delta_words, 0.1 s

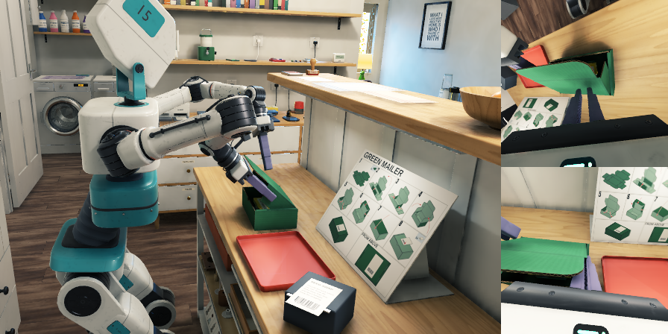R 80 487 1280, 72 68 14, 16 3 -99, 2. L 75 439 1439, 21 90 -37, -13 40 91, 14. Base. Camera 1400, 1 29 96, 100 -3 0

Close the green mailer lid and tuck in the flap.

R right 1 down 1 tipaway 0 close 2 L right 26 down 18 near 36 tipnear 4 tipleft 6 B500500500
